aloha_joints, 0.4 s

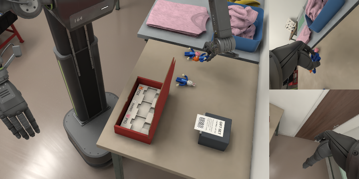R joints 20 124 -24 127 97 -38 31, 411 -390 1207, 0 0 -100, 100 0 0, 81, tips 13 -10 103, 18 89 104, 3 90 105, -11 90 102, -24 88 86. L joints 86 52 -135 77 -87 81 -29, 390 452 882, -17 -14 -97, 65 -76 0, 10, tips 13 -23 104, 14 -55 105, 6 -37 53, -9 -36 47, -18 -35 43. Torso joints 842. Base. Camera 854 -392 1760, -48 39 -79, 63 77 0
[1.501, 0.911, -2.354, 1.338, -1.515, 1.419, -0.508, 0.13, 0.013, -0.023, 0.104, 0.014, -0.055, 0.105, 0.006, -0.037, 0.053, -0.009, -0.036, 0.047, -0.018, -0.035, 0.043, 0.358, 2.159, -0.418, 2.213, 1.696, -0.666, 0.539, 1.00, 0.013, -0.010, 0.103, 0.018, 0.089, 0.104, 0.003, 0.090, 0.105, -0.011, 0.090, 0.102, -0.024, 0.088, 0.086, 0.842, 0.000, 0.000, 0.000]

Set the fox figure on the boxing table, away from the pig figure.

[1.504, 0.914, -2.355, 1.345, -1.517, 1.419, -0.505, 0.00, 0.017, -0.051, 0.092, 0.017, -0.028, 0.093, 0.006, -0.037, 0.053, -0.009, -0.036, 0.047, -0.018, -0.035, 0.043, 0.365, 2.162, -0.425, 2.216, 1.698, -0.665, 0.536, 1.00, 0.013, -0.010, 0.103, 0.018, 0.089, 0.104, 0.003, 0.090, 0.105, -0.011, 0.090, 0.102, -0.024, 0.088, 0.086, 0.842, -0.003, -0.003, 0.028]
